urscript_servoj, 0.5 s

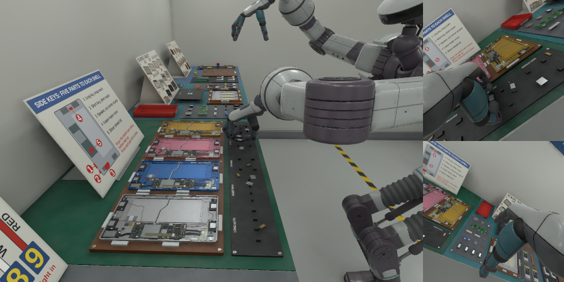R joints 140 75 -65 111 85 -95 35, 648 -418 360, 0 0 -100, 100 0 0, 119, tips 21 -14 152, 30 130 154, 6 130 155. L joints 130 35 -99 123 49 -78 91, 684 -17 8, 2 -4 -100, -100 7 -2, 17, tips 24 -31 134, 26 -83 136, 9 -55 82. Torso joints 275. Base. Camera 693 969 444, 9 -91 -41, -100 -10 -1
servoj([2.4484, 1.3010, -1.1273, 1.9424, 1.4922, -1.6586, 0.6146]) # right
rq_move(0) # right
set_thumb([0.021, -0.014, 0.152]) # right
set_index([0.030, 0.130, 0.154]) # right
set_middle([0.006, 0.130, 0.155]) # right
servoj([2.2607, 0.6097, -1.7359, 2.1401, 0.8633, -1.3618, 1.5913]) # left
rq_move(218) # left
set_thumb([0.024, -0.031, 0.134]) # left
set_index([0.026, -0.083, 0.136]) # left
set_middle([0.009, -0.055, 0.082]) # left
set_torso([0.275])
set_base([0.000, 0.000, 0.0000])

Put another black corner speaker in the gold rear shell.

servoj([2.4574, 1.2965, -1.1225, 1.9372, 1.4949, -1.6677, 0.6134]) # right
servoj([2.2853, 0.4850, -1.7043, 2.0600, 0.9325, -1.5986, 1.8620]) # left
rq_move(249) # left
set_thumb([0.024, -0.035, 0.132]) # left
set_index([0.027, -0.079, 0.134]) # left
set_middle([0.009, -0.055, 0.081]) # left
set_torso([0.270])
set_base([0.000, 0.000, 0.0001])
